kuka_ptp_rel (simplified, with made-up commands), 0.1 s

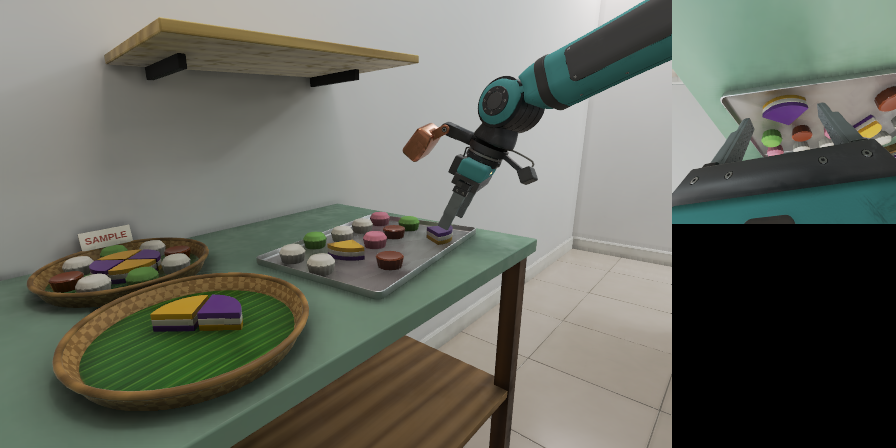R joints 1 -12 125 12 45 -28, 588 22 56, 38 14 -91, -35 94 -1, 90. Camera 144 638 241, 78 -57 -25, -60 -80 -4

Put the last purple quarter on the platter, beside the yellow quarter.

PTP_REL {A1 -0.24, A2 0.47, A3 0.26, A4 -0.26, A5 -0.75, A6 0.77}
